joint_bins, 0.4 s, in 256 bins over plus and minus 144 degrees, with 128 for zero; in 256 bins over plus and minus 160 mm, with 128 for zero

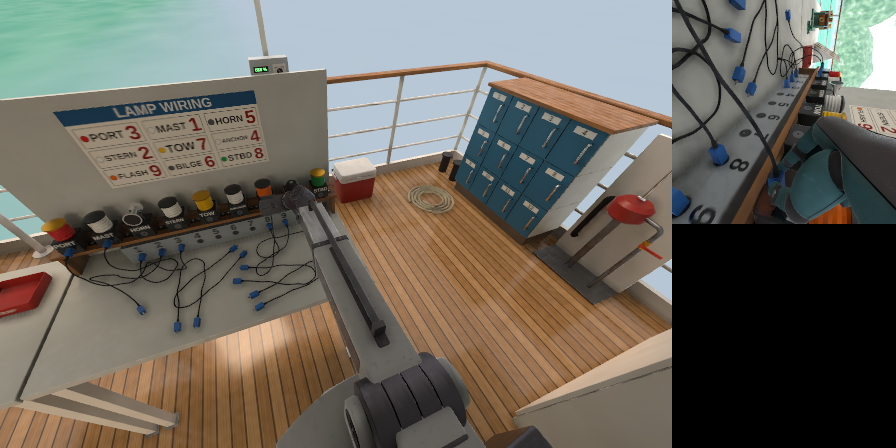R joints 5 84 160 54 -49 -133, 838 40 152, 77 -7 -63, 8 100 -1, 0, tips 15 36 121, 16 65 123, 7 32 70, -8 28 65, -17 31 56. Torso joints 673. Base. Camera 28 135 836, 64 -31 -71, -44 -90 0

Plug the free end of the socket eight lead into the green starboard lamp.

130 130 86 127 127 129 34 128 118 128 128 135 129 127 130 136 128 129 133 128 128 134 128 128 128 128
